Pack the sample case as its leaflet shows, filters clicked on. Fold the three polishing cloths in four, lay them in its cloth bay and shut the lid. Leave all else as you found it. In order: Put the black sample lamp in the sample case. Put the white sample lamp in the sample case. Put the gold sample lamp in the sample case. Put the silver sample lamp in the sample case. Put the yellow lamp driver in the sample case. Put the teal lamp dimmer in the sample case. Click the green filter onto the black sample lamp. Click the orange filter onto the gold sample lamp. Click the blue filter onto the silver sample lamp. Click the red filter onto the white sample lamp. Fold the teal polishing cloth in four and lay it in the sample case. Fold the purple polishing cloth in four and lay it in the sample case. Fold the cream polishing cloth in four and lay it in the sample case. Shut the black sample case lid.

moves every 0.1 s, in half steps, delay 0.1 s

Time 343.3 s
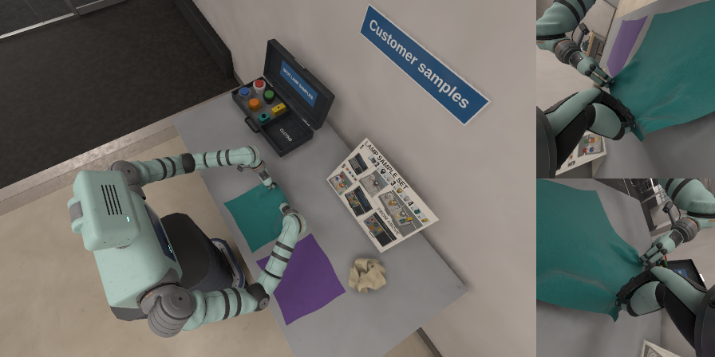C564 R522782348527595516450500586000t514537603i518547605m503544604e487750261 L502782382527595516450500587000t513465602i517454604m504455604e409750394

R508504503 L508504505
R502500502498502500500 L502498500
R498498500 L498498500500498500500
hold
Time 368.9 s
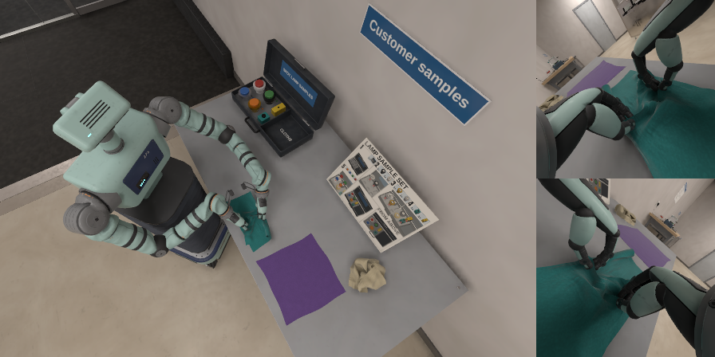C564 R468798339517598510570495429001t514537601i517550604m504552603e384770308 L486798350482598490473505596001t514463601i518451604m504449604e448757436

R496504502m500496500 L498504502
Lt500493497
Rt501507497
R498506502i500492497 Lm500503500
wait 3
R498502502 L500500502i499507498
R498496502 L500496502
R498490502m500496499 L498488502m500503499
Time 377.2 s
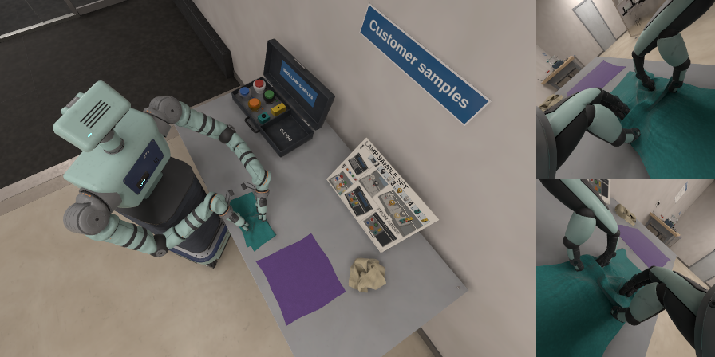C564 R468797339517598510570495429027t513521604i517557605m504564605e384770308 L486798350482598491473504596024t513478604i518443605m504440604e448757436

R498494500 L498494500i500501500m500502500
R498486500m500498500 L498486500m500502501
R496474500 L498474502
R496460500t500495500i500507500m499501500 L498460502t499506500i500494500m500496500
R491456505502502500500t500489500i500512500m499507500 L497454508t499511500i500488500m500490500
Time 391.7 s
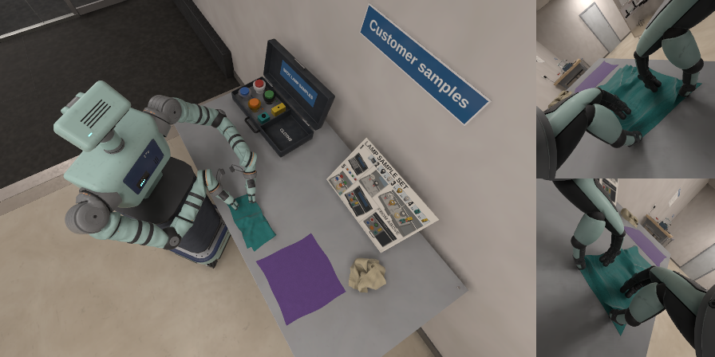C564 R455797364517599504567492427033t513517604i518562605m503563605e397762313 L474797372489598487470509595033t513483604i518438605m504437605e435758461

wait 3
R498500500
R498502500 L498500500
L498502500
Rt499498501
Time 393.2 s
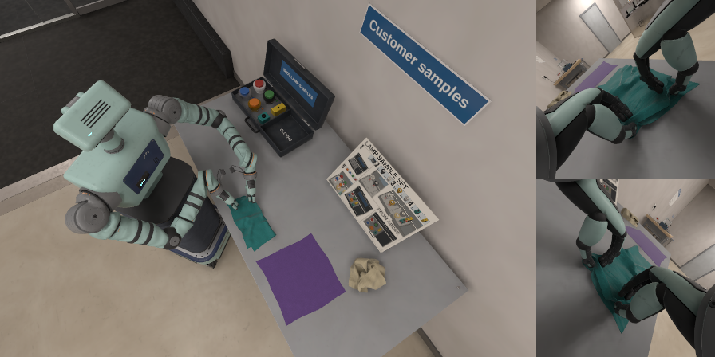C564 R456798363517599503568491427008t514533601i517551603m504555604e398762313 L475798371489598486470510595007t514467601i518449603m504445604e435759460

R498500498498500498500t500502500i500498500m500498500 L496500498t500499500
R498500498t500499501m500499501 L496500498498500500500t500501501i500500501
Rt499496502i500502501 L498500498t500504502i500498501m500500501
R500502498498500498500 L498500496498500500500t499507502i500496501m500499501
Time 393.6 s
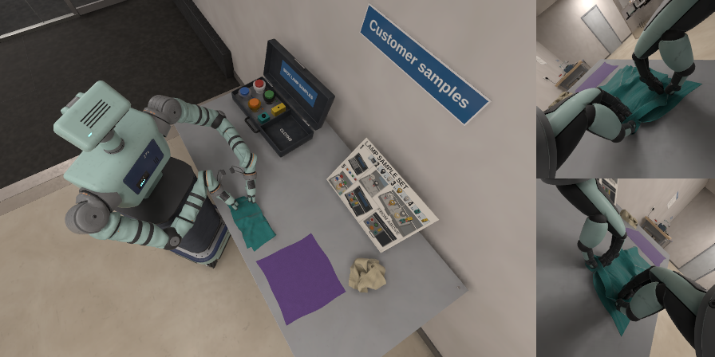C564 R456798363518598502567490427005t514534601i517549603m504554604e398762313 L475798370489598485470511595006t514467602i518450604m504447603e434759460

Rt499495502i500503501m500500501 L498500496t499510503i500495502m500498502
R500502496t499492503i500504502m500501502 L498502496498500498500t499508502i500497501m500499501
R500502496498500498500t499491503m500502502 Lt499508503m500499502
Rt499493503i500501501m500501502 L498504498498500500500t499506502i500501500m500501501
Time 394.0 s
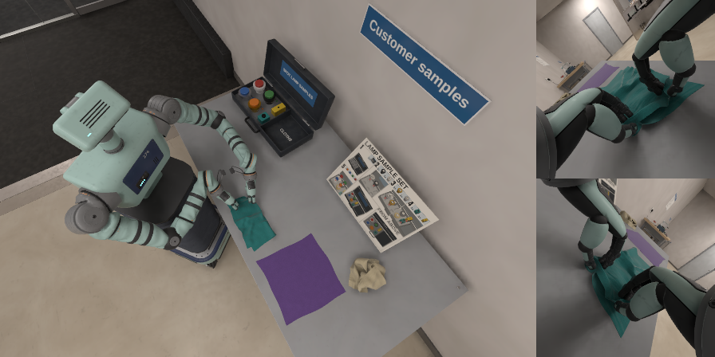C564 R457798363519598501567487427010t514531603i517554605m504553604e398762313 L475798370490598484470513595011t513469603i518446605m504446605e434760460

R500504498t499500500i500497499m500500501 L500502498t500501501i500503499
R500504496498500500500t500506498i500492497m500498499 L498504498498500500500t500494498i500508498m500502499
R500504496496500498500t501512496i500489496m500496498 L498504496496500498500t501488496i500511497m500504498
R502504496496500496500 L500502496496500498500
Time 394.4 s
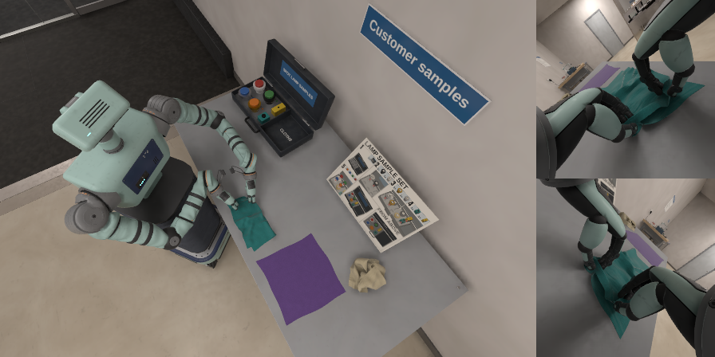C564 R457798363520598499567486427004t514533602i517548603m504551604e398762313 L475798370491598482470515594004t514467602i518453604m504448604e433760460

R503502494494500495500 L501500494492500497500
R503502492493500493500 L501500492490500497500t500492497m500503499
R503502494495500493500 L501500494492500497500i499505498
R502502496496500496500m500497500 L501500494494500499500t500491497
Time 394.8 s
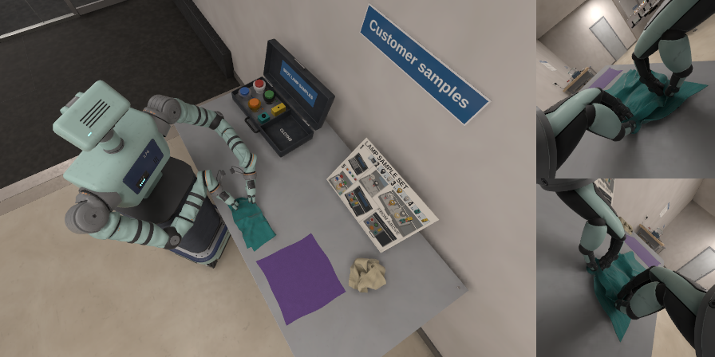C564 R457798362525597496566480428002t514534603i518547603m504550604e398762313 L475798369493597476471521593001t514465602i518454604m504450604e432761460

R500502496
R500502496498500500500t501510496
Ri500494498m500497499 L498502496i500506498m500503500
hold
Lm500503499
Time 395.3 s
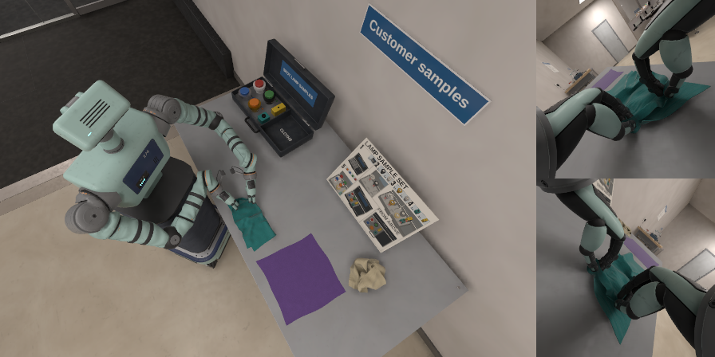C564 R458798362525597494566478428002t514534602i518547603m503549604e398762314 L475798368492596475471522593000t514465602i517454604m503451604e431761460

Lt501491497i499507498m500503499
hold
hold
Lt501490496i500507497m500503499
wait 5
R500500496
R501498494e494504499 L498502498
R503498490e490506499 L498500498
R503496488e492504497 L498498498
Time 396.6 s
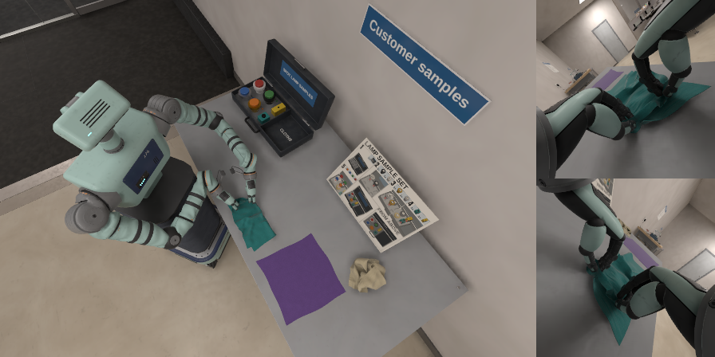C564 R458798361525597494566479428000t514535602i518547603m503548604e397762313 L475798368492596475471522593000t514465602i518454604m503451604e431761460

R503494488e496502496 L498496498
R503492490i499493498
R503492490 L498494498
R501492492t500510496m500498499 L498494500
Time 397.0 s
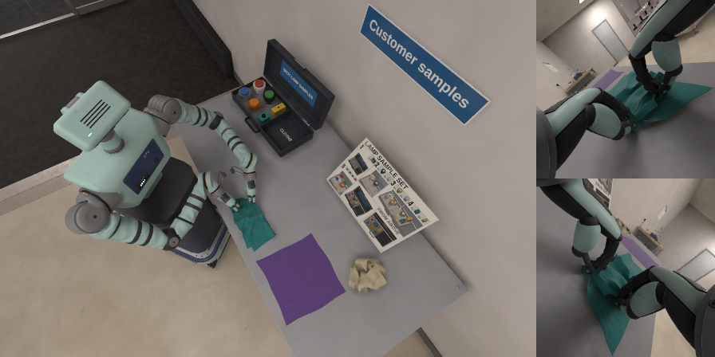C564 R459797359525597494566479428000t514535602i518547604m503548604e397763312 L475798368492596475471522593000t514465602i518454604m503451604e431761460

R501494494 L498494500
R500494496
R498496498
hold
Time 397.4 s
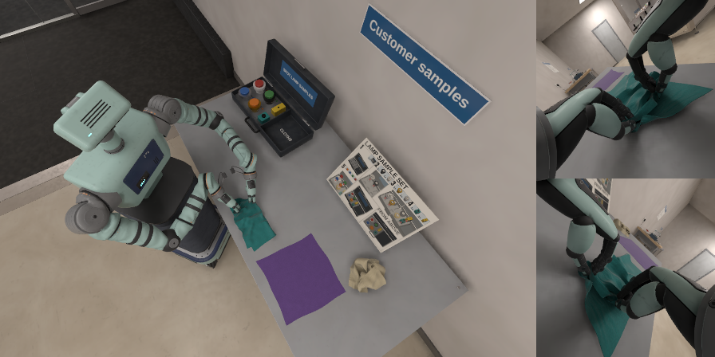C564 R460796358525597494566478428000t514535602i518547604m503548604e397762311 L475797368492596475471522593000t514465602i518453604m503452604e431761460

hold
hold
R498496500502500500500
hold
R496494502504500502500t500506498i500496499m500499500
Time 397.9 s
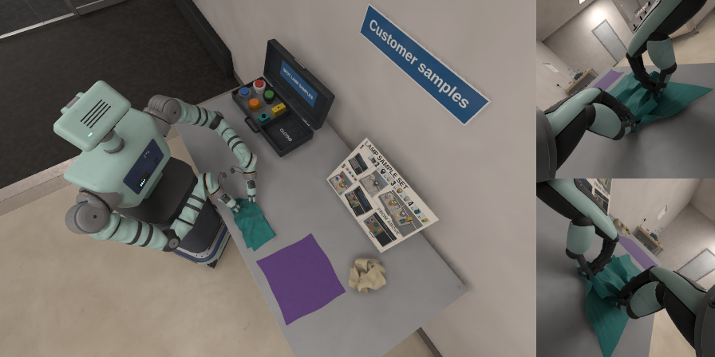C564 R460796358525597495566479428000t514535602i518547604m503548604e397762311 L475797368492596475471522593000t514465602i518453604m503452604e431761460

R494494503508500505500t500497501i500502500m500503501
R494494503507500507500t499490502i500507501m500506502
R494494503507500507500i500506501m500505501
R493494505507500507500t499488502i500509501m500508501
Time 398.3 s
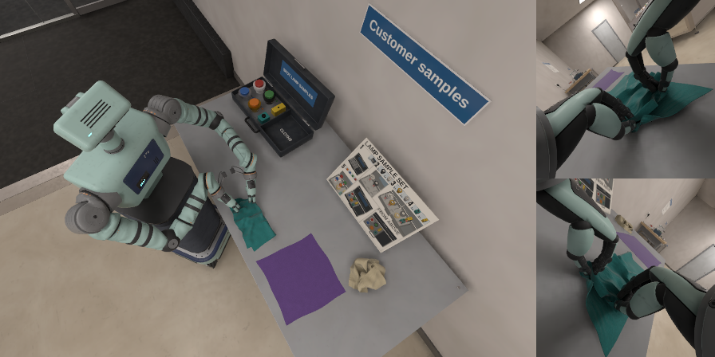C564 R459795359520598500567486427011t513528604i518552605m503552605e396763312 L475797368492596475471522593000t514465602i518453604m503452604e431761460

R493496505508500505500t500495500i500503500m500502500
R492496503506500505500t500493500i500507500m500506500
R492496503506500505500t500498500i500501500m500501500
R491498505504500504500t500493500i500506500m500507500
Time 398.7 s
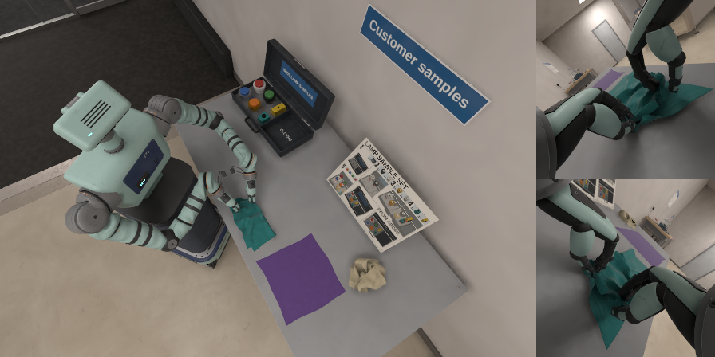C564 R457795360516599505568492427025t513521604i518558605m503558605e395764312 L475797368492596475471522593000t514465602i518453604m503452604e431761460

R491498507502500502500t500498500i500502500m500502500
R493498505502500500500t500493500i500507500m500507500
R494500503502500500500t500498500i500502500m500502500
R494500501t500493500i500507500m500507500
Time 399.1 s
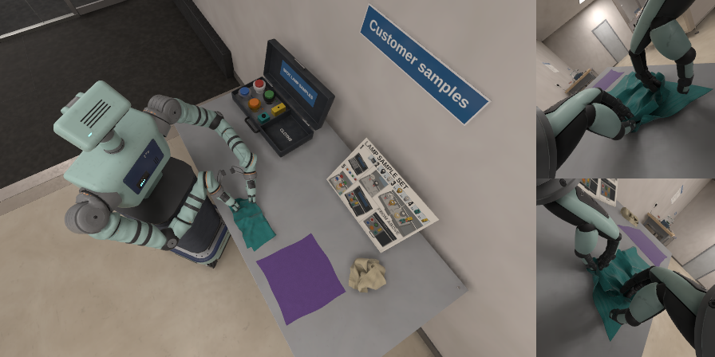C564 R456795362515599506568494427035t512516604i518563605m503563605e394764313 L475797368492596475471522593000t514465602i518453604m503452604e431761460

R494498501t500492500i500508500m500507500
Ri500507500e506496497
hold
hold
